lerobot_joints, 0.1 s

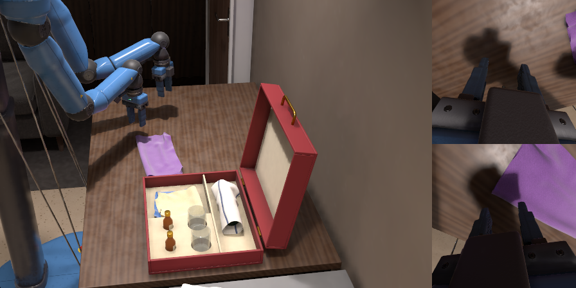R joints -55 20 78 -2 -98 7, 361 172 90, 3 -3 -100, 74 -67 4, 44. L joints 18 11 99 1 -106 -55, 488 344 131, 5 -1 -100, -61 -79 -3, 49. Torso joints 771. Base. Camera 346 -1741 1172, 15 83 -53, 99 -16 1
{"right_j1.pos": -54.7, "right_j2.pos": 19.8, "right_j3.pos": 78.3, "right_j4.pos": -2.0, "right_j5.pos": -98.3, "right_j6.pos": 6.7, "right_grip.pos": 47, "left_j1.pos": 17.7, "left_j2.pos": 10.7, "left_j3.pos": 98.5, "left_j4.pos": 1.1, "left_j5.pos": -106.4, "left_j6.pos": -55.0, "left_grip.pos": 52, "t1.pos": 771.0, "forward.pos": 0.0, "left.pos": 0.0, "turn_left.pos": 0.0}

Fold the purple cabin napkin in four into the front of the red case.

{"right_j1.pos": -54.7, "right_j2.pos": 19.8, "right_j3.pos": 78.3, "right_j4.pos": -2.0, "right_j5.pos": -98.3, "right_j6.pos": 6.7, "right_grip.pos": 47, "left_j1.pos": 17.7, "left_j2.pos": 10.7, "left_j3.pos": 98.6, "left_j4.pos": 1.1, "left_j5.pos": -106.4, "left_j6.pos": -55.0, "left_grip.pos": 52, "t1.pos": 771.1, "forward.pos": 0.0, "left.pos": 0.3, "turn_left.pos": 0.0}
